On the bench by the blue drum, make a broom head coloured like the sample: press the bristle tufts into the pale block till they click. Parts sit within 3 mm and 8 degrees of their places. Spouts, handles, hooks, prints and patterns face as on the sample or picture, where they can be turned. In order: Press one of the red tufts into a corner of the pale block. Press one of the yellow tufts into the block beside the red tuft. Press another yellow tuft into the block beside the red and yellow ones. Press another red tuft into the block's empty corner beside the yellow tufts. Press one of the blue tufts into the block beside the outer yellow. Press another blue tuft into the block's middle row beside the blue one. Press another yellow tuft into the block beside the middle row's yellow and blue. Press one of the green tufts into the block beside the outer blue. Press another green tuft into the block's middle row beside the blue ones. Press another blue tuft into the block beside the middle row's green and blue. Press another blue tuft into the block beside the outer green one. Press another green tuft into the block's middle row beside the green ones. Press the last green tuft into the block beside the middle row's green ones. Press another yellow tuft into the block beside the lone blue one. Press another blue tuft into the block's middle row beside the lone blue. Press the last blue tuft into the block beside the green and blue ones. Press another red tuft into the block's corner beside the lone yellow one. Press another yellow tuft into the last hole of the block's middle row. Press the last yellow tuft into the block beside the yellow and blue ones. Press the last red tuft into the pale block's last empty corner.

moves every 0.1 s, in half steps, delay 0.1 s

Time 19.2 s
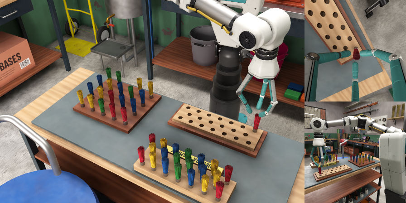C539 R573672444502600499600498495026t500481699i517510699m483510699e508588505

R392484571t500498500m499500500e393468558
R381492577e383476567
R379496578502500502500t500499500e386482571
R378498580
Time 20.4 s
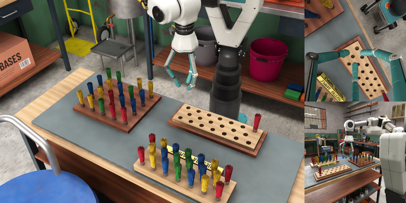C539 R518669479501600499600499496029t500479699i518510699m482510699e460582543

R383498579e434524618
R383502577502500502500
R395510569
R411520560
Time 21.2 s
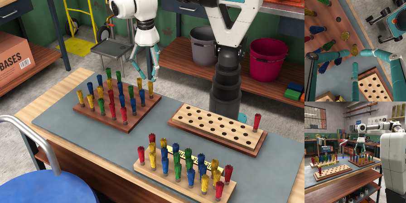C539 R489674497501600500600499496029t500479699i518510699m482510699e443591573

hold
hold
hold
R502510500
R502522500
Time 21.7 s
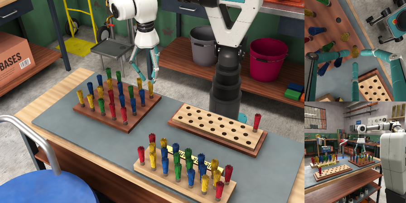C539 R488675497501600500600499495029t500479699i518510699m482510699e443591573

R502530500
R502532500t500502500i498499500m502499500
R502526500t500505500i496498500m504498500
R502520500
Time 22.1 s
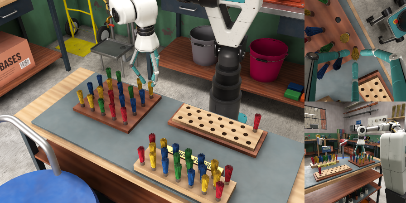C539 R488679497500600500600500495029t500479699i518510699m482510699e442593572

Rt500505500i496498500m504498500
Rt500505500i496498500m504498500
Rm504498500
R504494501t500506498i491495497m509495497
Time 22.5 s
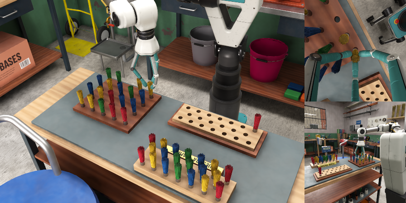C539 R488682497500600500600499495018t500485700i513508700m486508700e442594572

R504482501t500514494i481489491m519489491e503490505
R504466501t500519491i475485487m525485487
R507438497i475485488
R518420491i475486488m525485488
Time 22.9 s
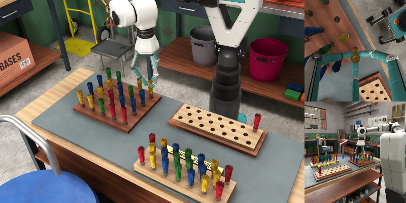C539 R488679497500600500600500495014t500487698i512507698m488507698e443592572

R548420473t500518493
R581434453
R609456434e552456400
R623476424e561460388
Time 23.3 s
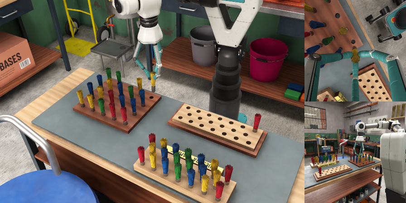C539 R495668493500600500600500496014t500487698i512507698m488507698e448585564

R630490421e570468381
R632496420e574478382
R631498422498500498500e579484387
R631498422
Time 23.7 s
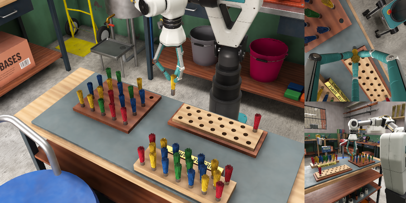C539 R512666482500600501600500495014t500487698i512507698m488507698e457581549

R631498422
R631498422498500498500
R632498420
R632498420
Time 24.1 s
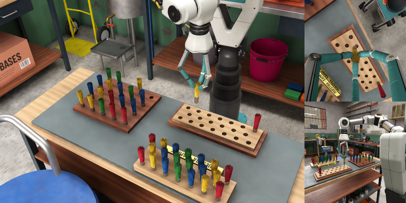C539 R535666467501600500600499495014t500487698i512507698m488507698e475579528

R631502422
R629506423498500498500
R615518431
R599530442t500518494i474486488
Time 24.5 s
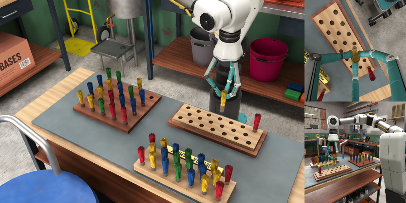C539 R555666454502600501600498496014t500487698i512507698m488507698e492582514

R571536461
R543536476
R523526488
hold
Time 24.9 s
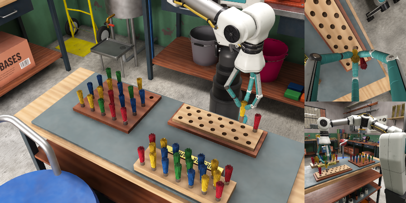C539 R566672448502600500600498495014t500487698i512507698m488507698e500586508

hold
hold
R502500502
hold
hold
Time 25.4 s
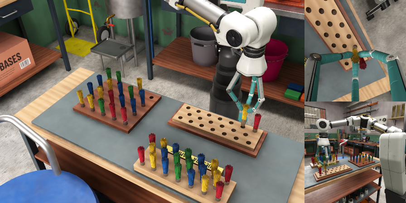C539 R567673447502600500600498496014t500487698i512507698m488507698e500586508

R502504502
R504508503500500498500
R504514503
R502518500
R502524500
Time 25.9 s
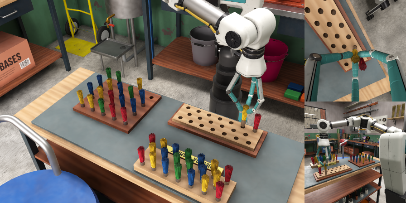C539 R567674448503600500600497496014t500487698i512507698m488507698e500587508

R504526501
R504526501
R504524501
R502524502
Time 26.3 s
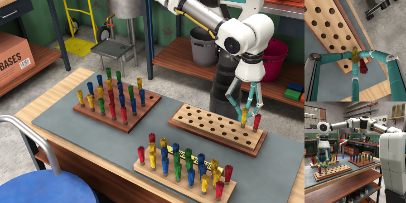C539 R567679448503600500600497496014t500487698i512507698m488507698e500589507

R502524502t500517494i473487488m524484488
R502524500
hold
Rt500519493i475486489m525486489
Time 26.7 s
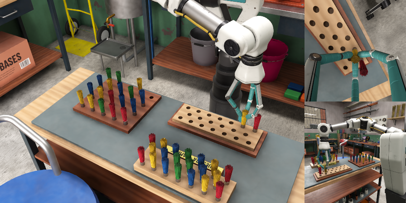C539 R567680448504600500600496495013t500487698i511507698m488506698e499590507

hold
hold
R502510500t500509497i487493495m512492495
R502502500t500499500i499500500m500499500
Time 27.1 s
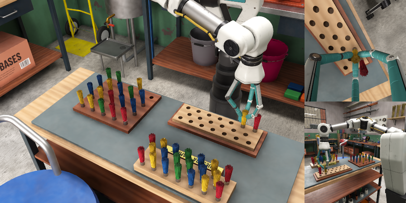C539 R567680448504600500600496495013t500488697i512507698m489507698e500590507

R502500500t500499500i501500500m499500500
R502498500t500498500i501500500m499500500
R502494500t500498500i501500500m498501500
R504486503t500497500i501501500m498501500
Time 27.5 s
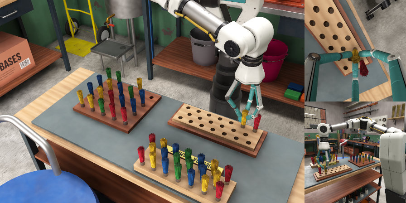C539 R567680447503600500600497496018t500485697i514508698m487508698e500590507

R504474503t500498500i501501500
R501462504t500499500
R488446510m499500500
R471438521t500498501i502501501m498501501e474464528
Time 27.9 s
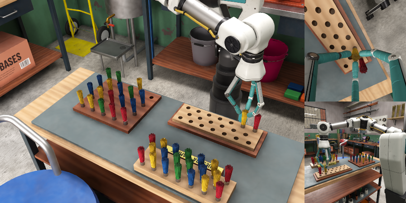C539 R566675448503600500600497495022t500483698i515509698m485509698e499587508

R439448541500500502500m497501501
R411468560t500497502i503501501m497502501
R390484572i502501500
R379494578
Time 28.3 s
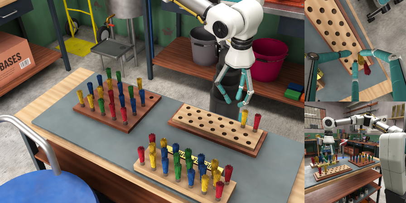C539 R557669454503600500600497495027t500480699i517510699m482510699e492582513

R376496580t500499500
R378498580502500502500
R378498580
R380498580
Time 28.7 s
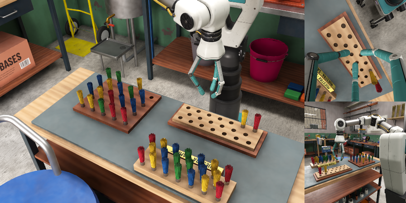C539 R537669466503600499600497495029t500479699i518510699m482511699e474581527

R380500580e411508603
R378500580e415510610
R378498580502500502500
R378498580
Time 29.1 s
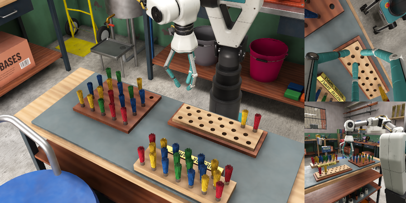C539 R517669479502600499600498495030t500479699i518510699m482511699e460581543

R378498580
R378498580
R378500580502500502500
R381502579e453538623
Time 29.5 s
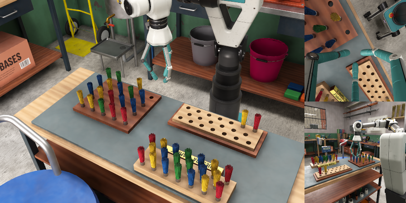C539 R497669491502600499600498495030t500479699i518510699m482511699e448585562

R392510571
R410518562
R441528541502500502500
R467532522
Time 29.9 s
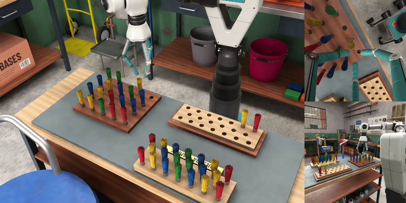C539 R479671503501600500600499495030t500479699i518510699m482511699e441593583

R488524510
hold
R502504502500500502500
hold
